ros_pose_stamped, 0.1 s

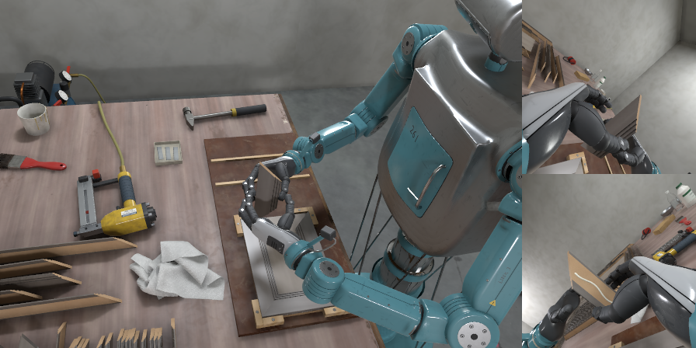R 478 -10 1030, 25 97 1, 97 -25 0, 50, tips 15 15 124, 21 80 126, 4 81 126. L 487 35 1066, -19 -98 0, -98 19 0, 68, tips 15 -6 125, 21 -88 126, 4 -88 125. Base. Camera 684 663 1784, -19 -69 -70, -98 19 8
right_pose: {position: {x: 0.4780, y: -0.0098, z: 1.0298}, orientation: {x: -0.556, y: -0.433, z: -0.561, w: 0.434}}
right_gripper: {position: 0.0499}
right_thumb: {thumb_x: 0.0154, thumb_y: 0.0153, thumb_z: 0.1244}
right_index: {index_x: 0.0210, index_y: 0.0799, index_z: 0.1255}
right_middle: {middle_x: 0.0038, middle_y: 0.0806, middle_z: 0.1255}
left_pose: {position: {x: 0.4868, y: 0.0346, z: 1.0659}, orientation: {x: 0.450, y: -0.548, z: 0.448, w: 0.545}}
left_gripper: {position: 0.0676}
left_thumb: {thumb_x: 0.0154, thumb_y: -0.0055, thumb_z: 0.1246}
left_index: {index_x: 0.0213, index_y: -0.0882, index_z: 0.1256}
left_middle: {middle_x: 0.0037, middle_y: -0.0882, middle_z: 0.1254}
base: {forward: 0.0000, left: 0.0000, turn_left: 0.000}

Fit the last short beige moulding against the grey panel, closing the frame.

right_pose: {position: {x: 0.4780, y: -0.0099, z: 1.0298}, orientation: {x: -0.556, y: -0.433, z: -0.561, w: 0.434}}
right_gripper: {position: 0.0351}
right_thumb: {thumb_x: 0.0154, thumb_y: 0.0247, thumb_z: 0.1230}
right_index: {index_x: 0.0209, index_y: 0.0735, index_z: 0.1247}
right_middle: {middle_x: 0.0039, middle_y: 0.0769, middle_z: 0.1247}
left_pose: {position: {x: 0.4859, y: 0.0207, z: 1.0650}, orientation: {x: 0.446, y: -0.546, z: 0.454, w: 0.545}}
left_gripper: {position: 0.0617}
left_thumb: {thumb_x: 0.0155, thumb_y: -0.0082, thumb_z: 0.1246}
left_index: {index_x: 0.0212, index_y: -0.0868, index_z: 0.1256}
left_middle: {middle_x: 0.0037, middle_y: -0.0862, middle_z: 0.1254}
base: {forward: -0.0002, left: -0.0001, turn_left: 0.000}
